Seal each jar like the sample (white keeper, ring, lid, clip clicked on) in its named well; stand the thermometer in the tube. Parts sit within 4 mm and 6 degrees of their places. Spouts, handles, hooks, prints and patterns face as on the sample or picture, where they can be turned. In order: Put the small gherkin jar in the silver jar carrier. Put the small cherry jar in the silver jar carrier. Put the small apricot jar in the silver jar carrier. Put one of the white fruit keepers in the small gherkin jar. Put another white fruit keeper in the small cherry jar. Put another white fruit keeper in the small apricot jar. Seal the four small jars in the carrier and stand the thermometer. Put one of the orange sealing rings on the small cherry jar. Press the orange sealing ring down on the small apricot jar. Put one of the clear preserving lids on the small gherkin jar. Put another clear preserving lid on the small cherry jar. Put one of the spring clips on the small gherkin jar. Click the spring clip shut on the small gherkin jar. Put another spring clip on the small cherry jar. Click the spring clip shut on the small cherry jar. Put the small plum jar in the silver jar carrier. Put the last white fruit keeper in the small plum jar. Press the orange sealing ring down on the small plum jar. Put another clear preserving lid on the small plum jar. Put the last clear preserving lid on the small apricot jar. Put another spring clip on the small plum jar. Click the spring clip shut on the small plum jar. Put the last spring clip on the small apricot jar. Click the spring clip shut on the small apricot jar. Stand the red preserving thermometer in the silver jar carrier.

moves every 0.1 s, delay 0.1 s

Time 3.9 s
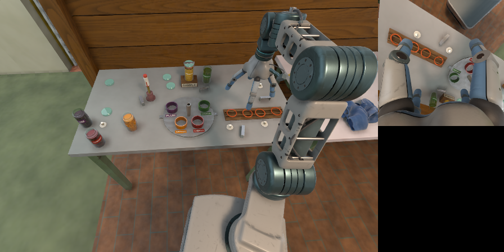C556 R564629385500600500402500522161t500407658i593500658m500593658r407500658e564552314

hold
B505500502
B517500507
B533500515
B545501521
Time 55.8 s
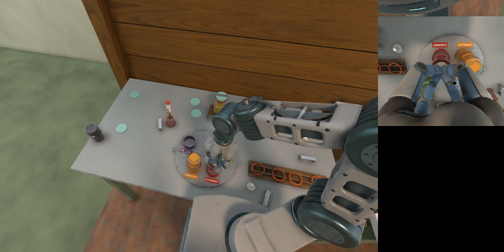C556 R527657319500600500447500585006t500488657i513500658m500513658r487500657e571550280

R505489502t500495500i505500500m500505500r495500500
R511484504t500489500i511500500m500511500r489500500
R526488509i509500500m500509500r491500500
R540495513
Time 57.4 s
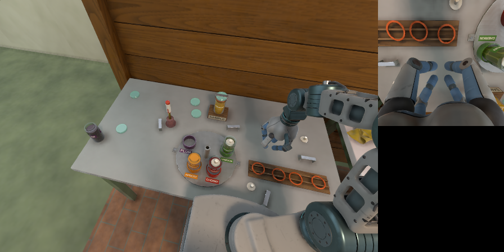C556 R592662342499600500447500585030t500476657i524500658m500525658r476500657e591554285

R549510516
R548510517
R548510517
R549510517
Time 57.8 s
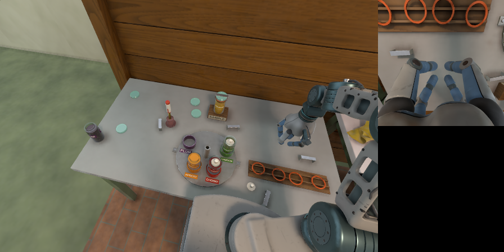C556 R613666349499600500447500585030t500476657i524500658m500525658r476500657e599560293

R549510517
R548510517
R546512517
R543514515
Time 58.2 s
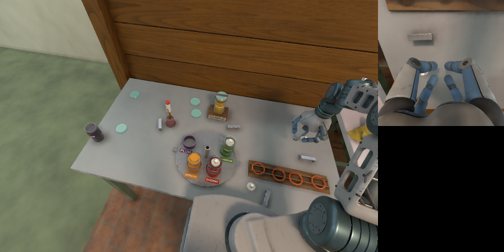C556 R634671356499600500447500585030t500476657i524500658m500525658r476500657e609569302

R533515512
R522514508
R510508504
R503503502
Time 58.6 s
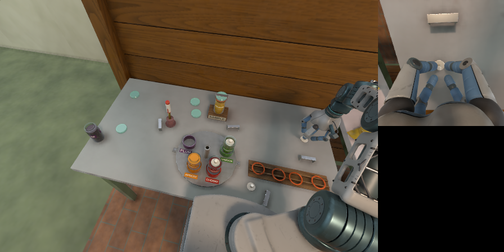C556 R646676360499600500447500585030t500476657i524500658m500525658r476500657e615575307

hold
hold
R499505501t500505500i494500500m500494500r505500500
R499511501
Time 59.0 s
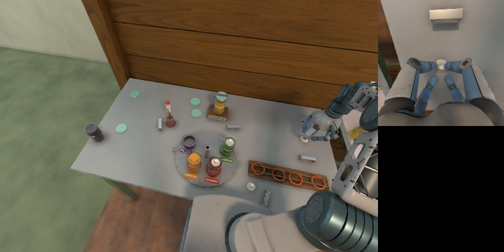C556 R647677361500600500447500585030t500476657i524500658m500525658r476500657e615576307

R499514501t500505500i494500500m500494500r505500500e503511502
R500512500t500505500i494500500m500494500r505500500e503509501
R500507499t500505500i494500500m500494500r505500500
Rt500505500i494500500m500494500r505500500
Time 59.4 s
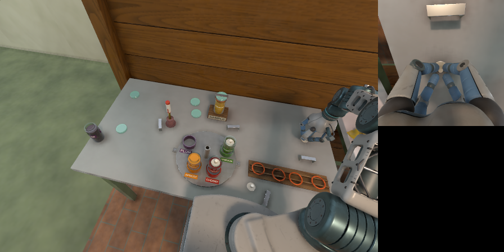C556 R647683361500600500447500585015t500483658i517500658m500517658r482500657e616579308

R499501500t500505500i494500500m500494500r505500500
Rt500501500i496500500m500494500r505500500
Rt500502499i496500498m500496498r503500499
R500499500t500506496i490500494m500490494r509500495
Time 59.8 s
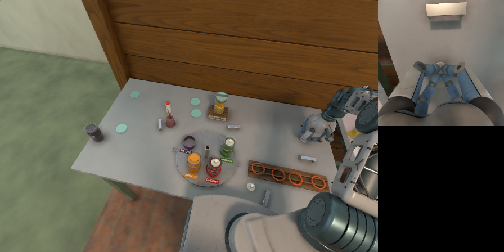C556 R647683361500600500447500585009t500485658i513500659m500513659r486500658e616579308

R498490499t500510495i485500491m500485491r514500492
R494479499t500510494i484500490m500484490r515500491
R482470496
R469467492t500506497i490500494m500490494r509500494
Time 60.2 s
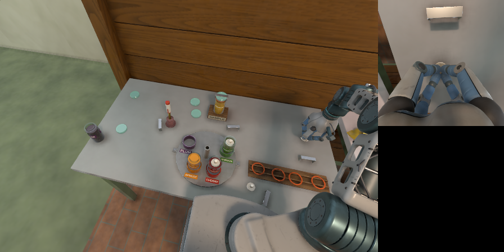C556 R645677361500600500447500585006t500487657i512500657m500512657r487500657e613574305

R458471489t500504498i493500496m500493496r506500496
R453478487
R449484487
R448487486
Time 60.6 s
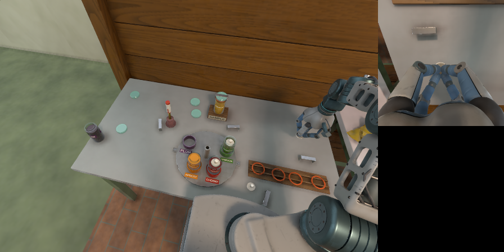C556 R627666356501600501447500585007t500487657i512500657m500512657r486500657e602563297

R448488486
R448488486
R447488487
R447489487e481491482
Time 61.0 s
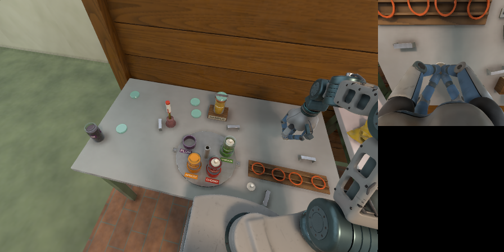C556 R605661350501600501447500585007t500487657i512500657m500512657r486500657e593555289

R447489487
R448488486
R448487487
R448488487
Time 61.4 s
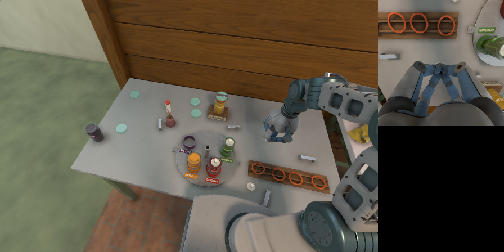C556 R582656344501600501447500585007t500487657i512500657m500512657r486500657e585552282

R448488486
R448488487
R448488487
R448489487
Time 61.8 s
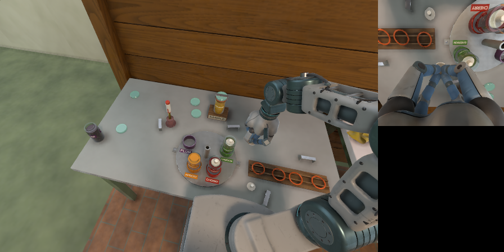C556 R560650338501600501447500585007t500487657i512500657m500512657r486500657e581549279

R448489486
R448488486
R448488487
R448488487
